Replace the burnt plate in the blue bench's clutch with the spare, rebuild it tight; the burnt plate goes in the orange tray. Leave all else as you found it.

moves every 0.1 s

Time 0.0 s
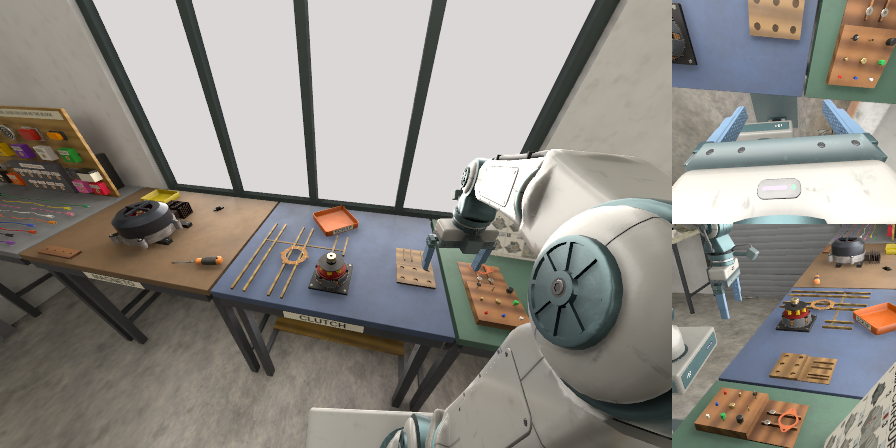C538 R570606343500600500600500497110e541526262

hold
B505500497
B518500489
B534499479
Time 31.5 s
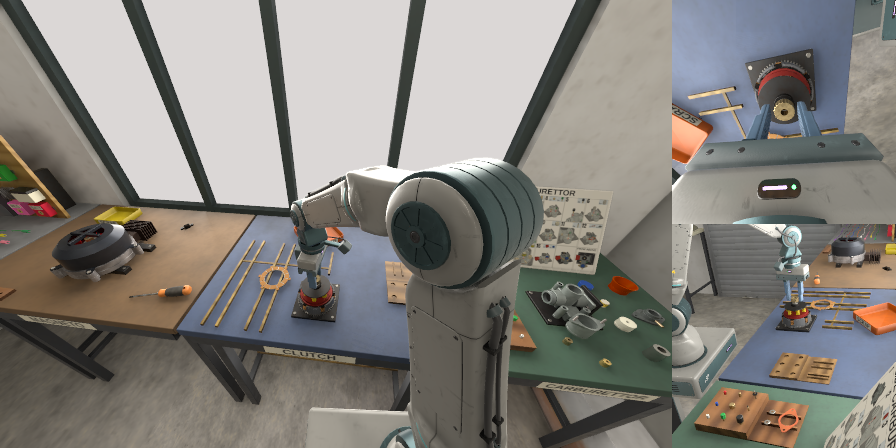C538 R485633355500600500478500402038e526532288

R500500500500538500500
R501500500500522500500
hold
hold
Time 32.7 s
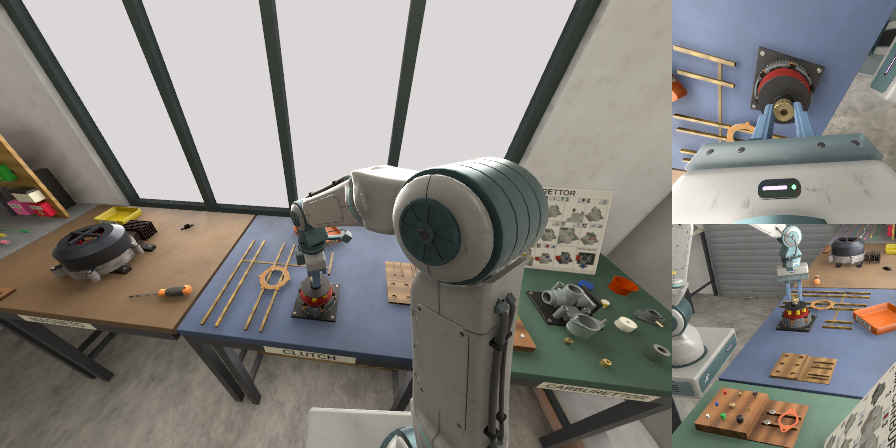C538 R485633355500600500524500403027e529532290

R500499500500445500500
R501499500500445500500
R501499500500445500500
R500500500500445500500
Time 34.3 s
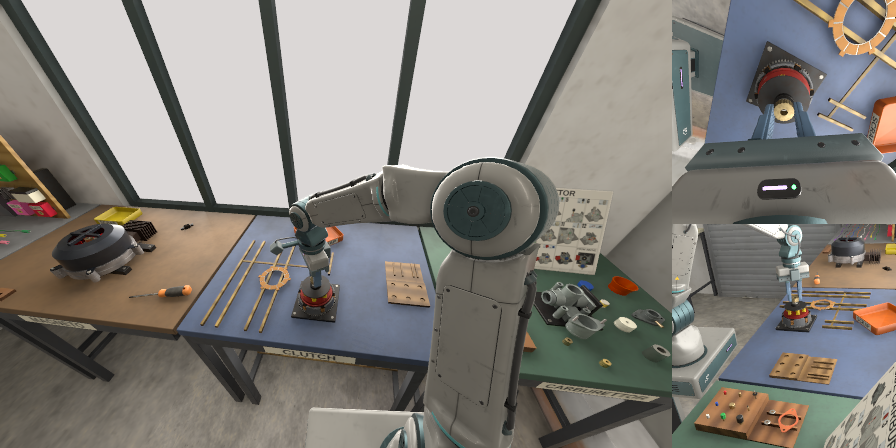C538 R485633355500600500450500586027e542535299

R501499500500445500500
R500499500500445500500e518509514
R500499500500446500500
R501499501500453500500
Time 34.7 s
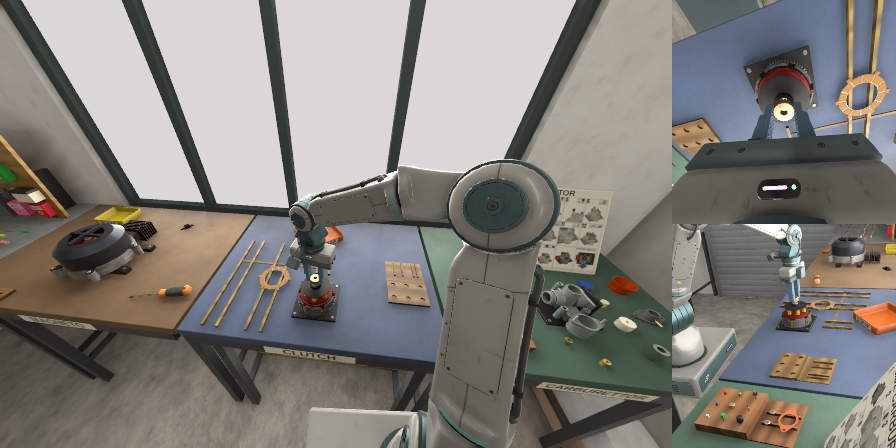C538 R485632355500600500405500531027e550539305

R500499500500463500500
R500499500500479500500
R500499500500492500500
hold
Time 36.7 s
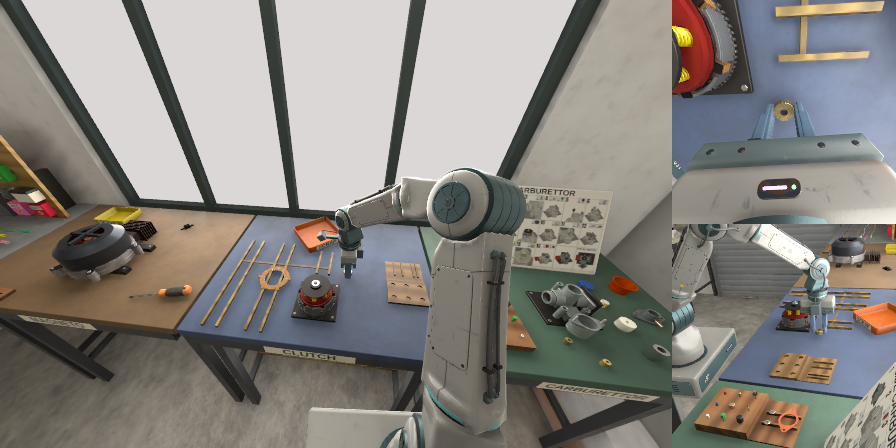C538 R511655379500600500510500600027e549546316

R499509500
R500504500
hold
hold
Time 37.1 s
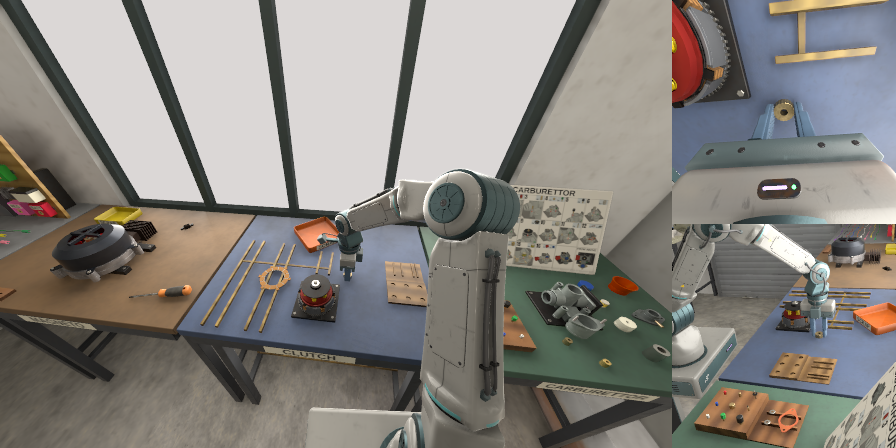C538 R511657379500600500512500599027e548547317

hold
R500501500
R500502500
R500500500
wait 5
R500500500500500500515
hold
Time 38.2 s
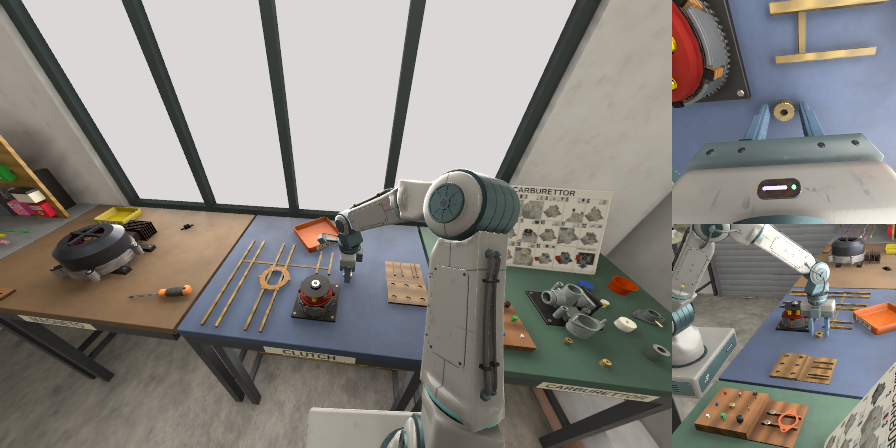C538 R511657379500600500512500599042e548547317

hold
hold
R500492500500502500540
R500483500500504500540
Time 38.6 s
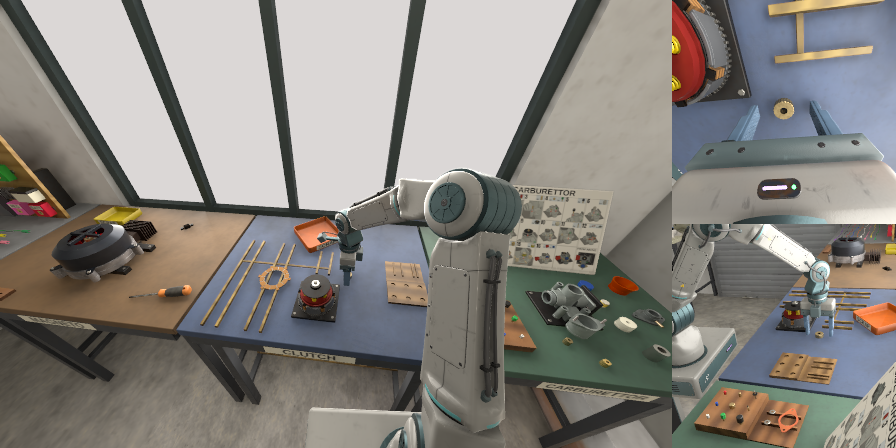C538 R511655379500600500514500599083e548546317

R500470499500507500537
R500460499500510500500
R498455497500511500500
R493458494500512500500
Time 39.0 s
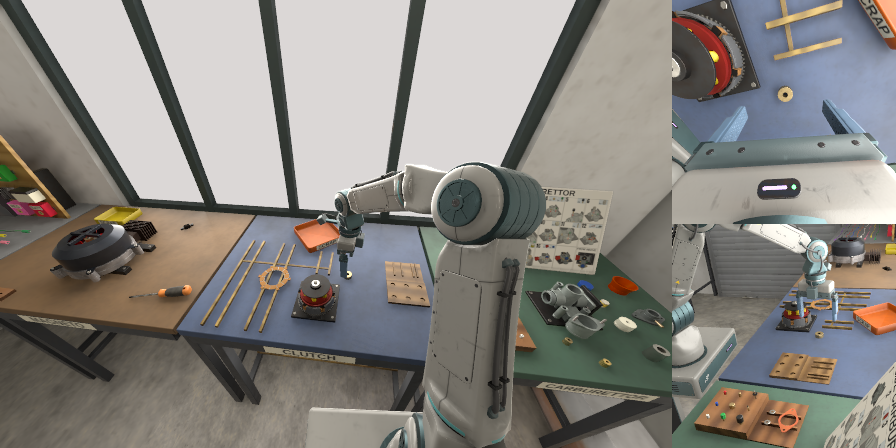C538 R510640379500600500526500597110e547541308

R481471482500514500500
R469485470500515500500
R461494461500515499500
R459500459500515500500
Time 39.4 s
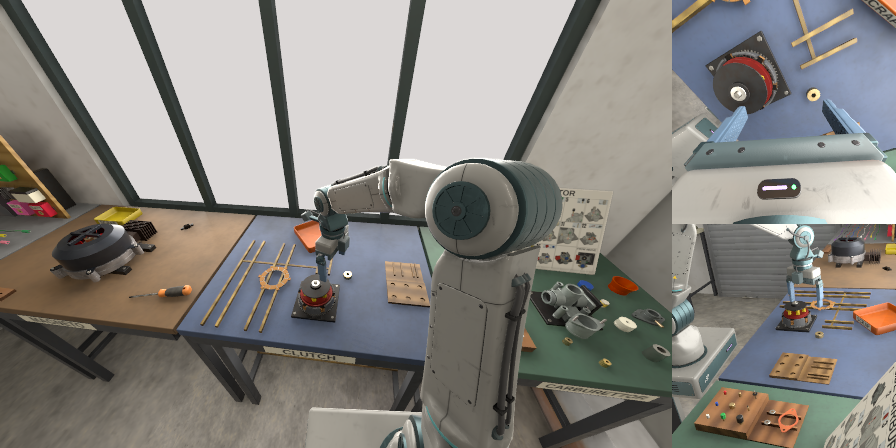C538 R498631367500600501546499589110e540535298

R463506464500513500500
R471513473499511500500
R484524485
R495532495500502501500
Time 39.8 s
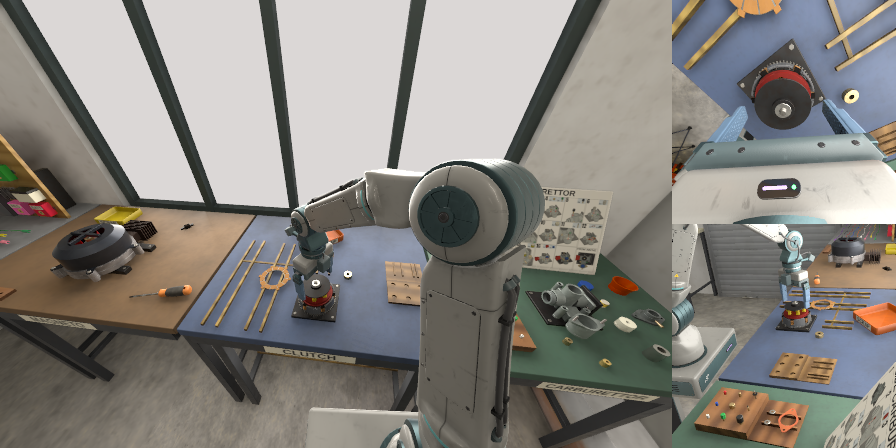C538 R485639355500600500560500580110e535534296

R500526499
R500516500
R500507500
hold
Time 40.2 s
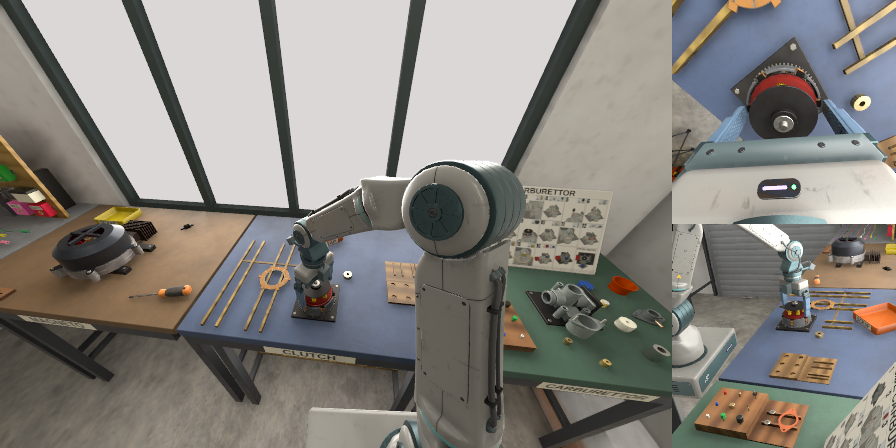C538 R485645355500600500560500580110e534536300

hold
R500500500500500500476
R500500500
hold
hold
hold
R500499500500500500495
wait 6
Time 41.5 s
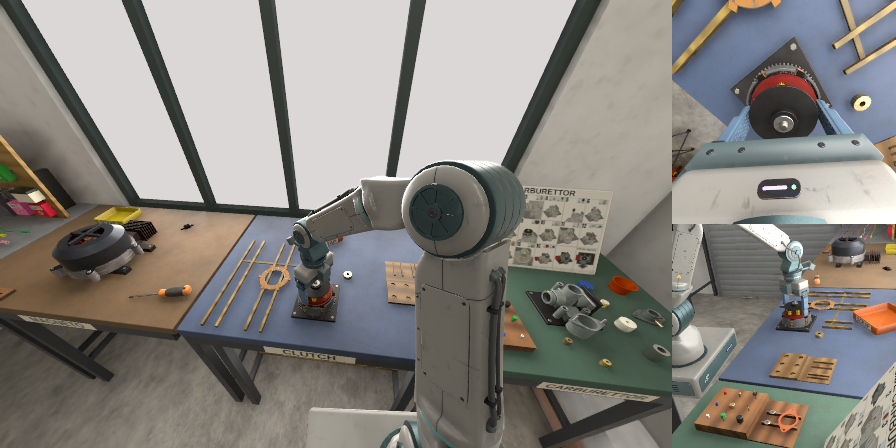C538 R485645355500600500560500580090e534536300

R500493500
R500487500
R500481500
R501477500
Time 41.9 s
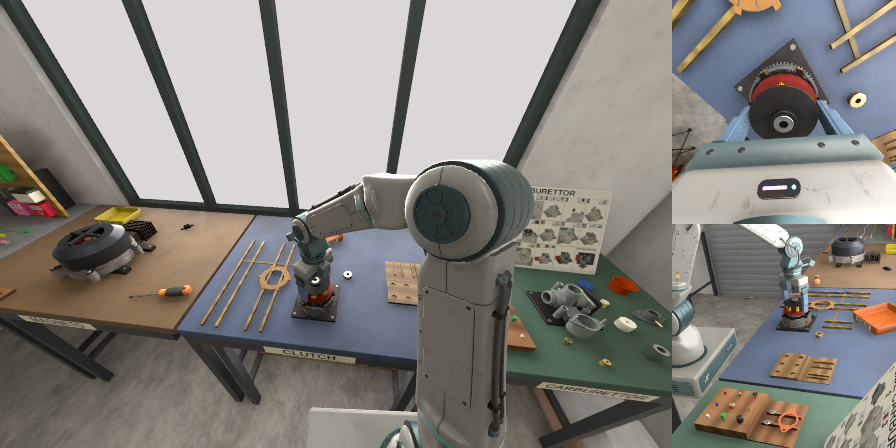C538 R485641355500600500560500580090e534535298

R502472500
R504469500
R516478501
R529489502
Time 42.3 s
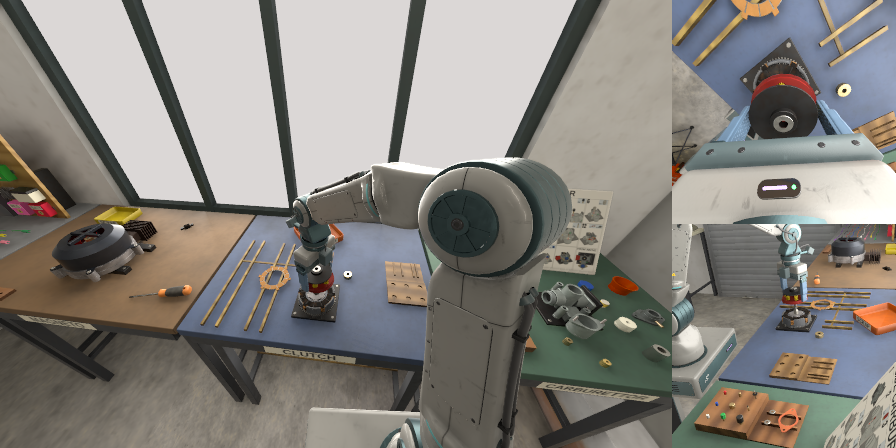C538 R489629355500600500560500580090e536532291

R542497503
R549499503
R552499503
R550501503
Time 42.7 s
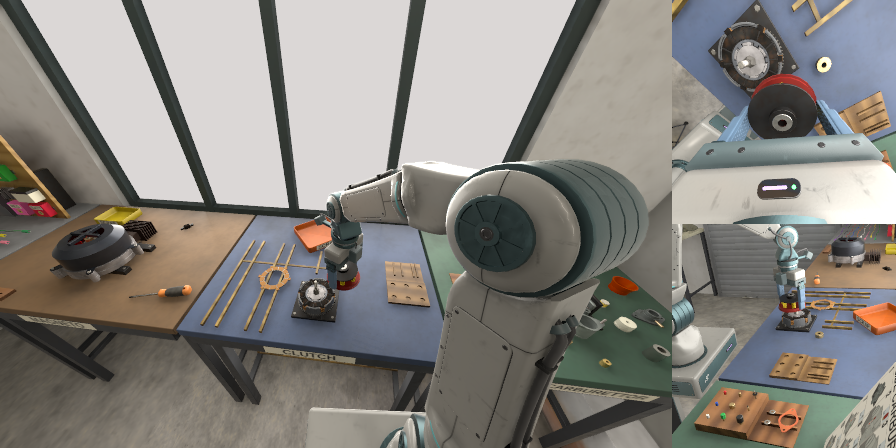C538 R508629356499600500560500580090e540530283

R542510503
R531520502500500499500
R517528501
R506533500e510507521
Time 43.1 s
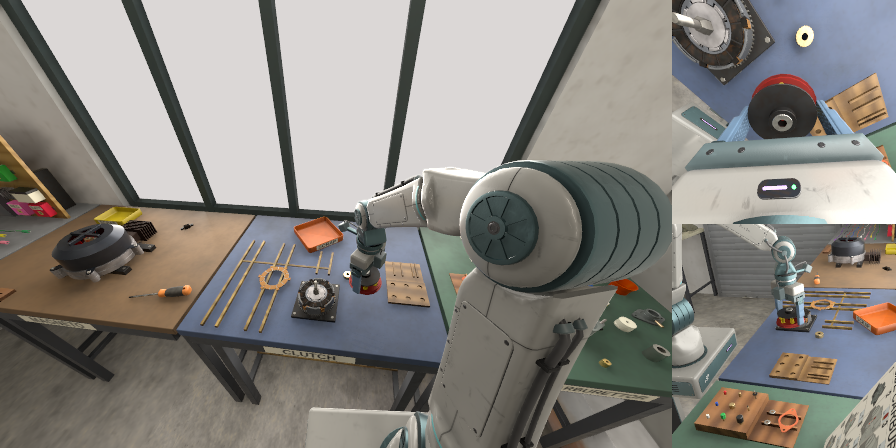C538 R522637357500600500560500580090e543530285

R501535500e509508524
R500534500
R499528500
R500522500
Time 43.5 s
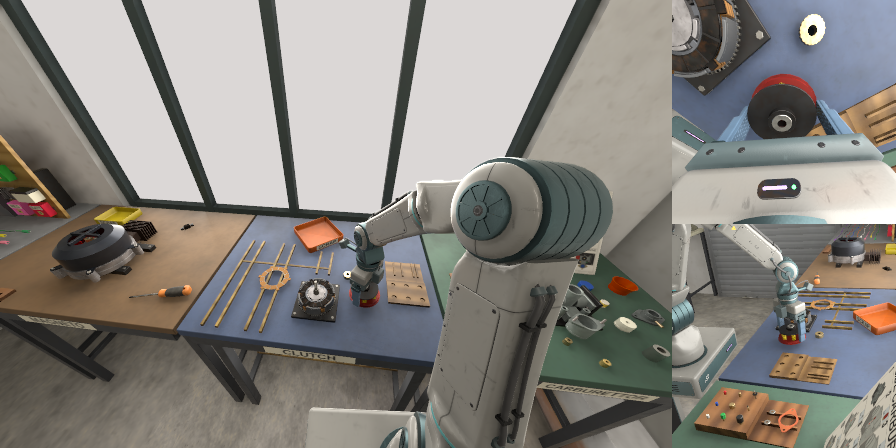C538 R523652357500600500560500580090e546534295

R500514500
R500507499
R500502499
hold
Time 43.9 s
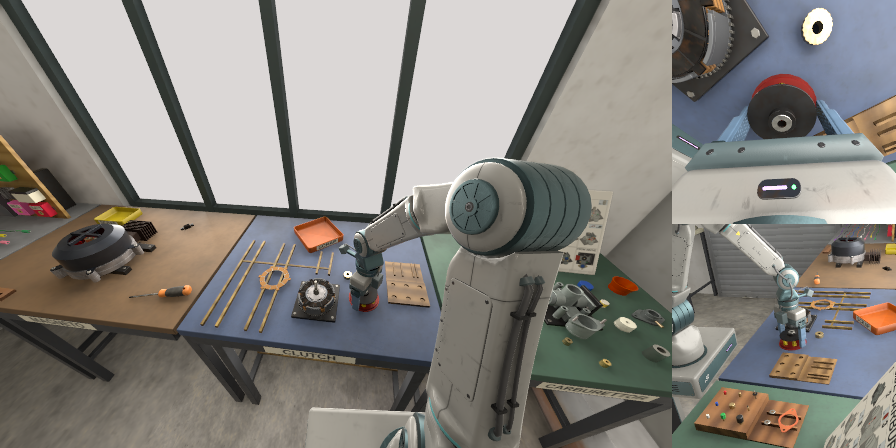C538 R523657357500600500560500580090e546535299

R500500500
hold
R500501500500500500520
hold
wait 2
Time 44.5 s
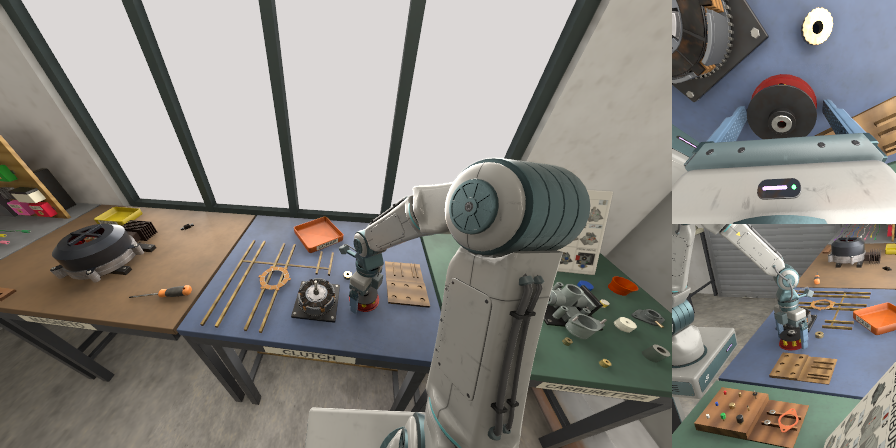C538 R523657357500600500560500580110e546535299

hold
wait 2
R500493500
R500485500
R500473500
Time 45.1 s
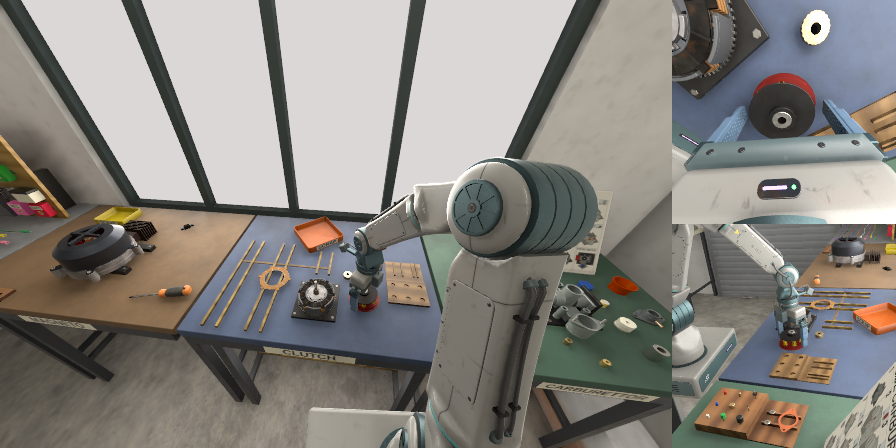C538 R523654357500600500560500580110e546534297

R500463500
R496458500500501500500
R489459501500504500500
R473469504500510500500
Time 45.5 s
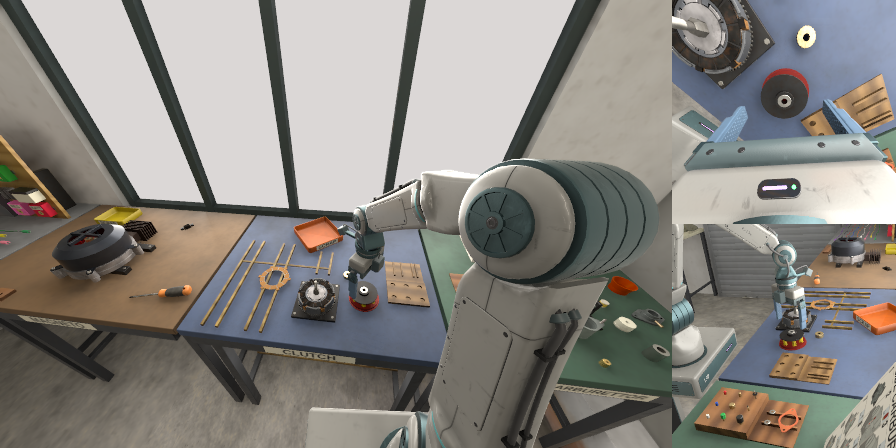C538 R521636358500600500562500578110e543530286

R457482505500516500500
R448493507500519500500
R444498507500520500500
R444501507500521501500
